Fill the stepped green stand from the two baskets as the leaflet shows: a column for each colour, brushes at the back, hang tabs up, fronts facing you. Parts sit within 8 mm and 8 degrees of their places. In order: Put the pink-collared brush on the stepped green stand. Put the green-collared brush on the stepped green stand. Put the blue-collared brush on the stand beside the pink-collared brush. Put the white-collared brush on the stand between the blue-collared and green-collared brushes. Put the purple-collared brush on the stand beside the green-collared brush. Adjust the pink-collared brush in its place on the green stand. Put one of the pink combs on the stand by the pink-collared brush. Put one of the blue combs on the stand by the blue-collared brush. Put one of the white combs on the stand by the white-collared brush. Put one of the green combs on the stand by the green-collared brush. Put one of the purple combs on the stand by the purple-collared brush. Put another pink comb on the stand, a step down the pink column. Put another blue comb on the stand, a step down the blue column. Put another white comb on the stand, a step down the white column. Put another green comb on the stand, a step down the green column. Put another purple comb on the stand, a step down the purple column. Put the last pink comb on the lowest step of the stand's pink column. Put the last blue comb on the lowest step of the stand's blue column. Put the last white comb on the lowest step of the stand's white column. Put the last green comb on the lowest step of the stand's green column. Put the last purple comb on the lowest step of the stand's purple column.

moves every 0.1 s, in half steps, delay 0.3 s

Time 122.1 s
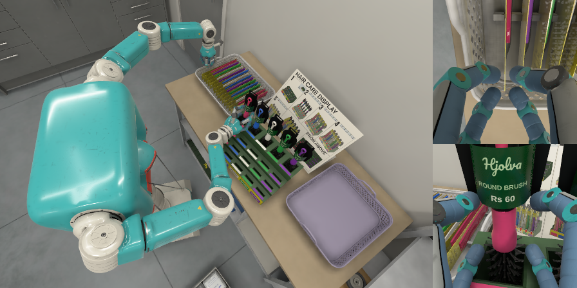C562 R538700394567509574548571448062t500463624i537500623m500538623r462500623e503672286 L491722499500600500598500482016t500515623i515500623m500485623r485500623e427657465

Rt500506500i495500500
Rt500506500i495500500
Rt500506500i495500500
Rt500506500i495500500
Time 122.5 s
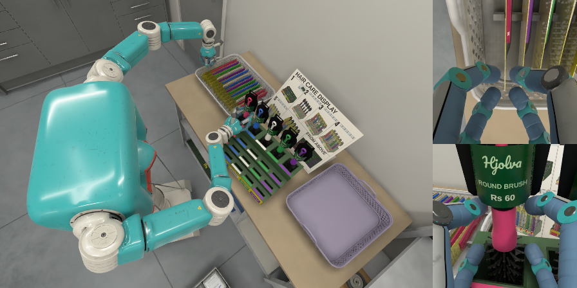C562 R538700394567509574548571448054t500470624i532500623m500538623r462500623e502673286 L491722499500600500598500482016t500515623i515500623m500485623r485500623e427657465

Rt500506500i495500500
Rt500501499i495500500
Ri495500500
Ri495500500
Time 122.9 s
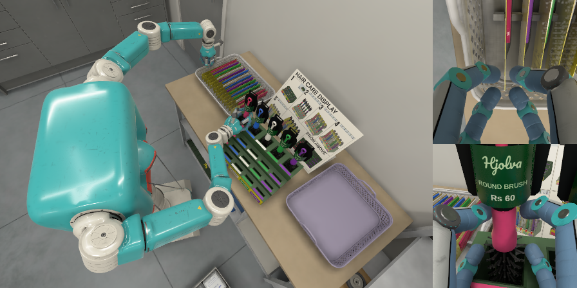C562 R538700394567509574548571448047t500477624i526500623m500538623r461500623e503673286 L491722499500600500598500482016t500515623i515500623m500485623r485500623e427657465

Ri495500500
Rt500504499i496500498m500495499r505500499
Rt500509496i490500495m500487497r513500497
Rt500514494i483500491m500480494r521500494
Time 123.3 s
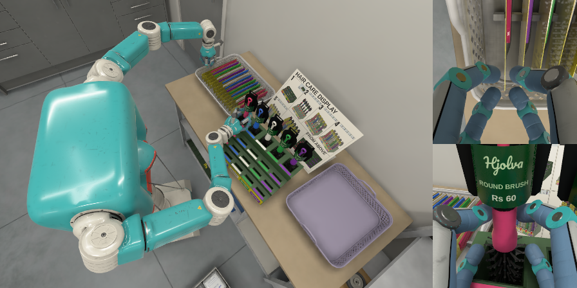C562 R538700394567509574548571448047t500477623i521500623m500538623r461500623e502673286 L491722499500600500598500482016t500515623i515500623m500485623r485500623e427657465

Rt500514493i482500490m500479494r521500494
Rt500513494
Ri483500492
hold
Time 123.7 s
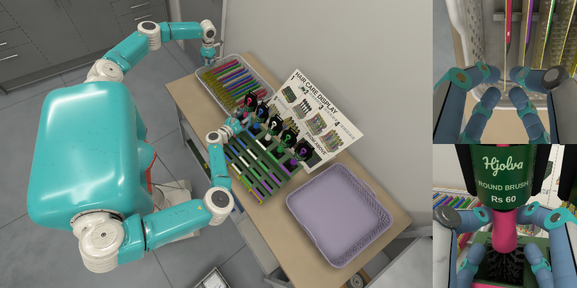C562 R538700394567509574548571448043t500480622i519500622m500536623r464500623e503673286 L491722499500600500598500482016t500515623i515500623m500485623r485500623e427657465

hold
R498496501502502499500
R498496501501506497500
R497496499503508497500
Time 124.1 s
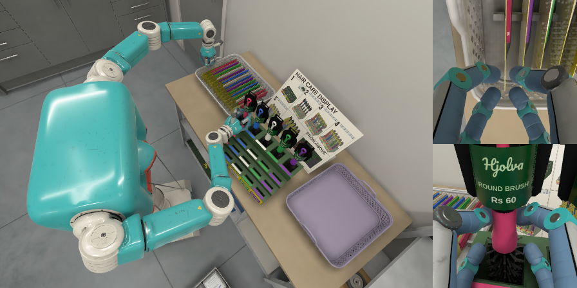C562 R537700394567509574548571448042t500480622i518500622m500536622r464500622e503672286 L491722499500600500598500482016t500515623i515500623m500485623r485500623e427657465

R497496499503508497500
R497494499503508497500
R498494501503508497500
R498496501503506497500
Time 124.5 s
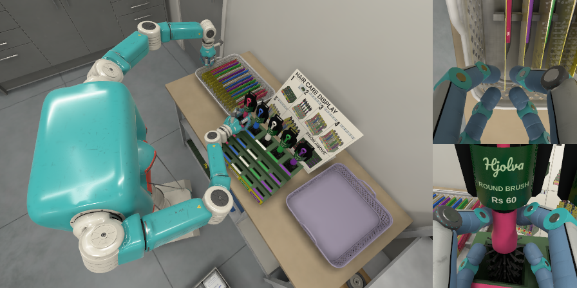C562 R537700394569508572547570447042t500480622i518500622m500536622r464500622e502673287 L491722499500600500598500482016t500515623i515500623m500485623r485500623e427657465

R496496500503506497500
R497494499503508497500
R498494501504508494500
R498496501504506494500
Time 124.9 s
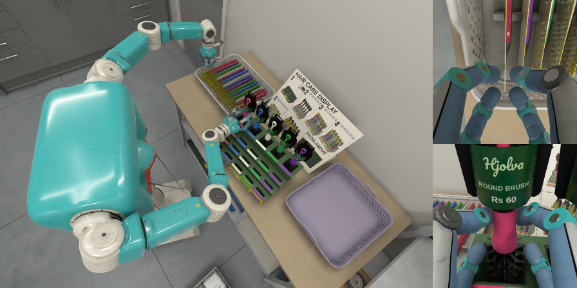C562 R537700394573506568545571445042t500480622i518500622m500536622r464500622e500674288 L491722499500600500598500482016t500515623i515500623m500485623r485500623e427657465

R496496500503506497500
R497496499503508497500
R497496499505506496500
R498496501503504497500
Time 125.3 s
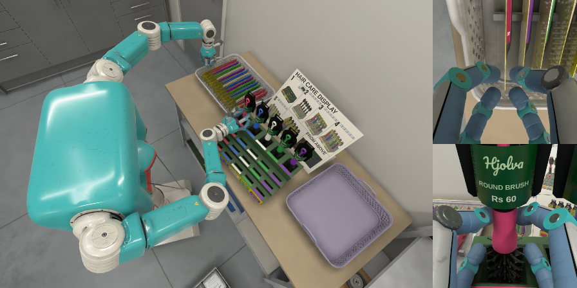C562 R537700394577503564544571444042t500480622i519500623m500536622r464500622e499676290 L491722499500600500598500482016t500515623i515500623m500485623r485500623e427657465

hold
hold
hold
R503496501500500500500t500518491i475500485m499471490r528500490 L494512496500502500500
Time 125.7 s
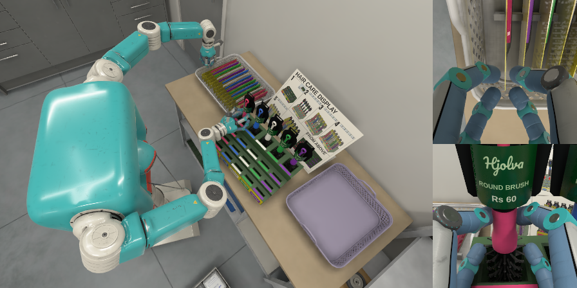C562 R536700393579501561542571444042t500480622i519500623m500536622r464500622e497677292 L491722499500600500598500482016t500515623i515500623m500485623r485500623e427657465

R506498504497500503500t500520489i472500482m499468487r531500488 L488528490
R506498504496500506500m499468487r532500488 L483536489501502502500
R506498504496500506500t500515492i478500487m499475491r524500492 L483536489
R505500502t500505498i492500497m500491499r509500499 L488530490
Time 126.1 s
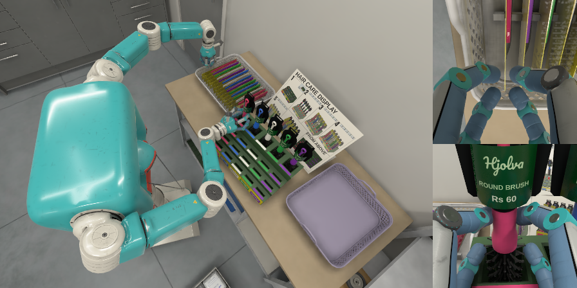C562 R536700394580502561542571443041t500481622i518500622m500535622r464500622e497677292 L490723499500600500598500482016t500515623i515500623m500485623r485500623e427657465

Rt500499500i501500500m500501500r499500500 L489526493
Rt500498500i502500500m500502500r498500500 L492522496
Rt500497500i503500500m500503500r497500500 L494518496t500496500i495500500m500503500r504500500
R500498500498500501500t500496499i504500499m500504500r496500500 L497508497t500495500m500504500r505500500
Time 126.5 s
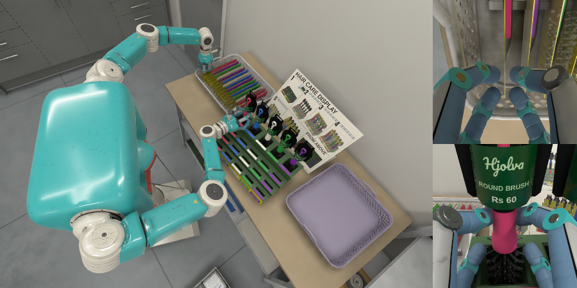C562 R537700394579507560538571441041t500480622i518500623m500535622r464500622e498676292 L487731496499600500598501481016t500515623i515500623m500485623r485500623e424660466

R498498501497500503500t500482500i520500500m500513501r487500501 Lt500495500i494500500m500504500r505500500
R498496501495500504500t500475500i526500499m500520500r480500500 L498498501t500495500i494500499m500505500r506500499
R500496500496500506500t500482500i520500500m500517500r486500500 Lt500495500i494500499m500505500r506500499
R500498500496500506500t500492500i510500500m500514499r493500500 Lt500495500i496500500m500505500r505500500
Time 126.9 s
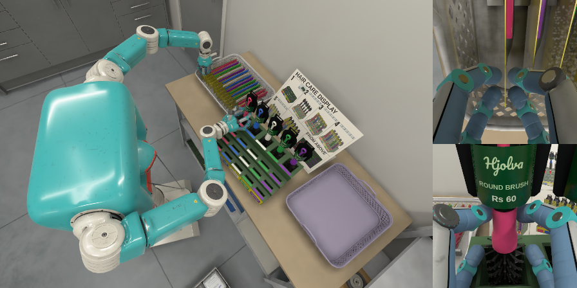C562 R538700394579508560538571441049t500476623i522500623m500539623r461500622e498675293 L486735496499600500598501481012t500512623i512500624m500487623r488500623e424662466

R500502500496500506500m500511498r496500499 Lt500501500i499500500m500505500r501500500
R498502501496500506500m500510498r497500500 L500498500t500495497i491500495m500508496r508500496
R497502499496500506500m500499499r504500500 Lt500486491i479500486m500519487r520500486
Rm500496499r505500500 Lt500478485i471500476m500527477r529500477
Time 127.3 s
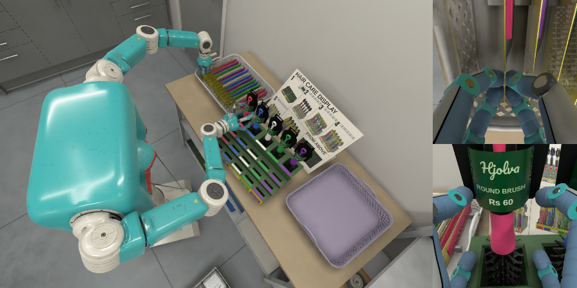C562 R538699395579512560536570438083t500455623i544500623m500552624r447500623e498674293 L486735496500600500598501481004t500508624i508500624m500491624r492500624e424662466

R499502498499500503500 Lt500478484i470500475m500528476r530500475
Rm500495500r505500500 Lt500480485m500527477r529500476
Rt500502500i497500500r503500500 Lm500527478
Rt500511499i485500498m500485499r515500499 Li471500477r528500477
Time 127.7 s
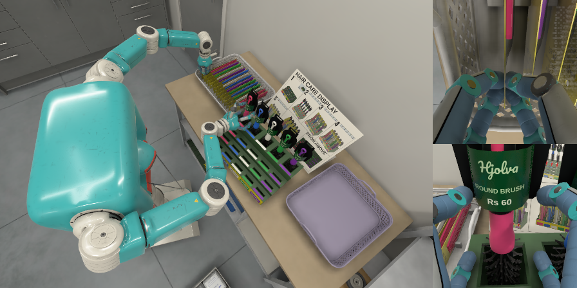C562 R538700395579516560534569436082t500455623i545500623m500551623r449500623e499673293 L486735496499600500598501481000t500506623i506500623m500494622r494500623e424662466

R497498499t500518497i475500495m500475496r525500496
Rt500514498i480500496m500481497r519500497
Rt500509499m500488498r512500498
Rt500486502i518500503m500511501r490500501
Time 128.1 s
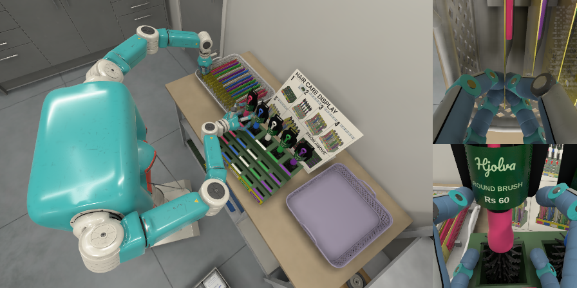C562 R538700395579517559533570436073t500458623i542500623m500544623r455500623e499673293 L486735496499600500598501481000t500506622i506500623m500494622r494500622e424662466

Rt500484502i521500504m500513501r488500501
Ri519500503m500514501r487500501
Rm500506500r494500500
Rm500501500r499500500
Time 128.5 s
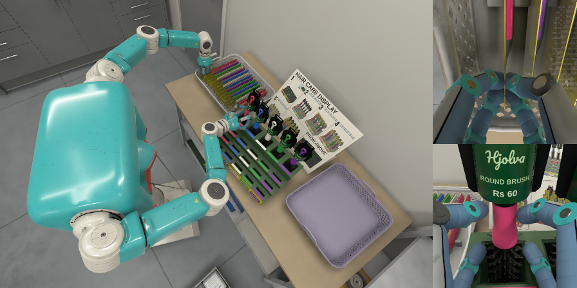C562 R538700395579517560533570436053t500469622i526500620m500536622r464500622e499673293 L486735496499600500598501481000t500506622i506500623m500494622r494500622e424662466

R494498496m500498500r502500500 L497494499
R479498484 L497474499
R463494469503500501500t500495500i505500500m500503500r497500500 L499450498
R455472455514502514500t500494500i507500500m500505500r495500500 L500428500
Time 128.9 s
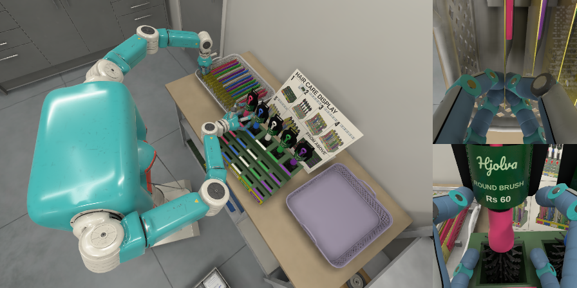C562 R538700395579517560533570436077t500456623i544500623m500546623r453500623e499673293 L486735496499600500598501481000t500506622i506500623m500494622r494500622e424662466

R457450448527504533500i506500500m500505500 L499414498497502499500
R474440452543508552500 L501394491
R492438460555512567500 L504376482496502500500
R502436465560516574500 L504372464492506501500
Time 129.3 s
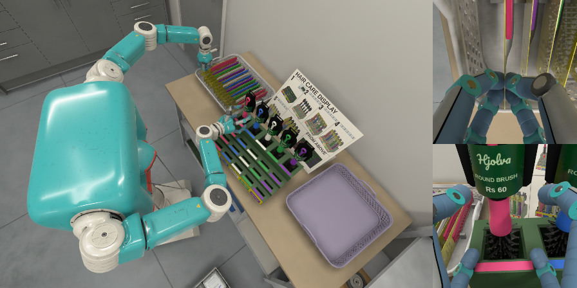C562 R532698389578518560530574439082t500452623i547500623m500548623r452500623e501674287 L486726496499600501598501481000t500506622i506500623m500494622r494500622e422657467

R504436464558518576500 L506378447489508500500
R502438465557520577500 L508388431485512499500
R502438465555522578500 L510396419483514500500
R502438465553526578500 L512402412482514498500
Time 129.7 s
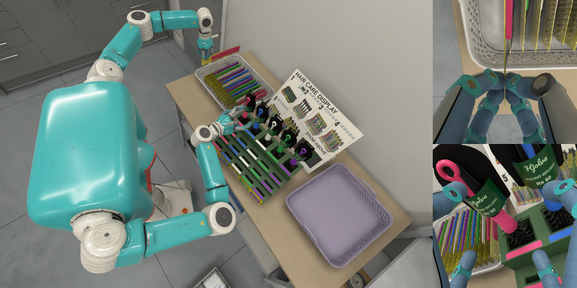C562 R528686380572530563486595472087t500450623i551500623m500550623r449500623e503678276 L487702492500600497598500478000t500506622i506500623m500494622r494500622e419646468

R504440464548528578500 L512404408480514499500
R502440465547530579500 L512406408480514497500
R502438465545534579500e479512540 L512408408480514497500t500481486i471501476r528501476e522472492
R502438465541536581500e480504550 L512410406480514497500e526466488
